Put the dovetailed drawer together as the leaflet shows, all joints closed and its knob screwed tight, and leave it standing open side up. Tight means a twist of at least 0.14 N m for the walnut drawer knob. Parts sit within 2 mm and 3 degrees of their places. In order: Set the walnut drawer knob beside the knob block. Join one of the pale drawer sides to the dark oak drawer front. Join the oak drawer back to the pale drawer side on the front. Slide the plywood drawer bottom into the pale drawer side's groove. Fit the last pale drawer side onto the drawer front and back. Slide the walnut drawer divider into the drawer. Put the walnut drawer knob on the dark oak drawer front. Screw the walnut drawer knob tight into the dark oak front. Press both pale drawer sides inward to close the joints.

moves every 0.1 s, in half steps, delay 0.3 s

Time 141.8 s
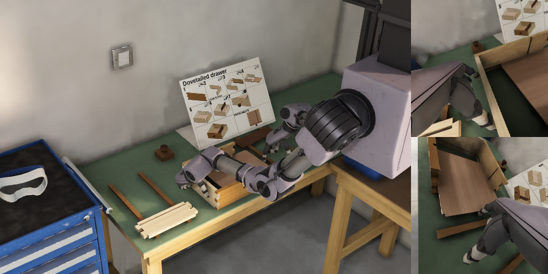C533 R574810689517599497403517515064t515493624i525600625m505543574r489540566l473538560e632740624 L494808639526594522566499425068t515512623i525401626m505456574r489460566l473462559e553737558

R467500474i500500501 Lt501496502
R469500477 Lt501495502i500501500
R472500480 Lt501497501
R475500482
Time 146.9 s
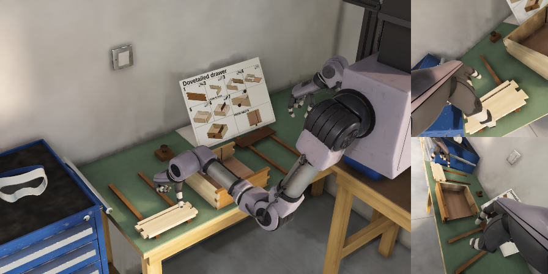C533 R589749675500600500402500522020t515522625i523571626m505544575r489540566l473537560e652746618 L474789604500600500559500419069t515509624i526397625m505453598r489462583l474465569e551744535

L500500500m500481501l493466499
Lm500493500r499491498l497488496
Ll499493497
Rt500496501i501506502m500500505r500500501 Ll499495497
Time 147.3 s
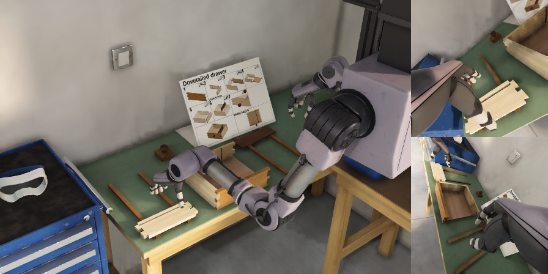C533 R589749675500600500402500522020t515522625i523571626m505544575r489540566l473537560e652746618 L474789604500600500559500419096t515512623i526395625m505399625r484397623l462406607e551744535

Rt500486501i501514502m500506524r500499515l501498507
Rt500475500i502526500m500530544r500513541l500503529
Rt500473498i502526498m500553543r497543553l495528547
Rt500480498m500550527r496559540l488562537
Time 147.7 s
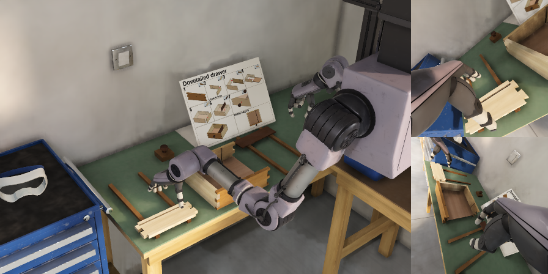C533 R589749675500600500402500522024t515520625i523574627m505543577r489540567l473537560e652746618 L474789604500600500559500419096t515512623i526396625m505394625r484394622l461400604e551744535

Rt500489498r496550516l489556517
Rt500495499i500505499m500513500
Rt500497499m500510499r499512498l498510496
Rr499508499l499506497
